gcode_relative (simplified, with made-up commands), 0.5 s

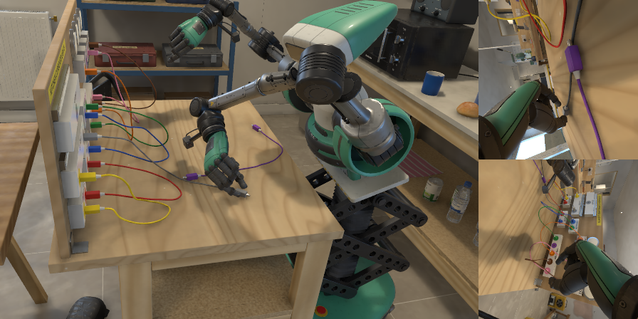R 556 -264 182, 66 -25 -71, 35 94 0, 18, tips 15 24 124, 16 70 126, 6 43 74, -10 40 66, -21 39 60. L 461 233 21, -64 50 -58, -62 -78 1, 11, tips 16 -28 124, 15 -66 125, 6 -44 74, -10 -40 66, -22 -39 59. Base. Camera 715 1016 569, -26 -83 -50, -96 25 9

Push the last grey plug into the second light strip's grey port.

T1 G91 G1 X0.0 Y0.0 Z0.0 A0.0 B0.0 C0.0 S17.7
T2 G91 G1 X0.1 Y-0.1 Z-5.6 A0.0 B0.0 C0.0 S0.0
T2 M100 (thumb) -0.6 -8.0 0.1
T2 M100 (index) 0.4 9.9 0.2
